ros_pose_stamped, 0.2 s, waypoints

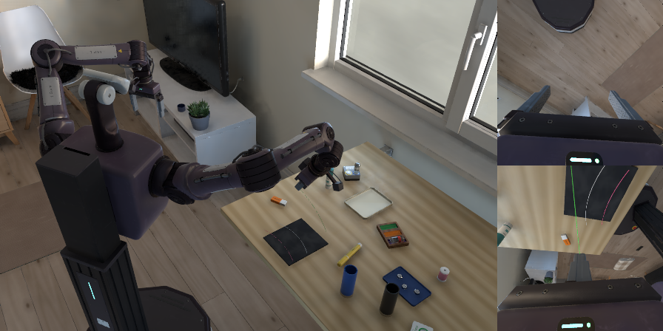R 345 -491 958, 15 46 -88, -95 30 0, 0. L 481 175 1015, 0 0 -100, 0 100 0, 110. Base. Camera -782 -814 1976, 71 32 -62, 40 -92 -1
right_pose: {position: {x: 0.3449, y: -0.4908, z: 0.9582}, orientation: {x: -0.572, y: 0.782, z: 0.146, w: 0.200}}
right_gripper: {position: 0.0000}
left_pose: {position: {x: 0.4809, y: 0.1746, z: 1.0148}, orientation: {x: 0.000, y: -1.000, z: -0.001, w: 0.001}}
left_gripper: {position: 0.1100}
base: {forward: 0.0000, left: 0.0000, turn_left: 0.000}

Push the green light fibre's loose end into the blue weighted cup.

right_gripper: {position: 0.0005}
left_pose: {position: {x: 0.4809, y: 0.1747, z: 1.0148}, orientation: {x: 0.000, y: -1.000, z: 0.000, w: 0.001}}
base: {forward: 0.0001, left: 0.0000, turn_left: 0.000}
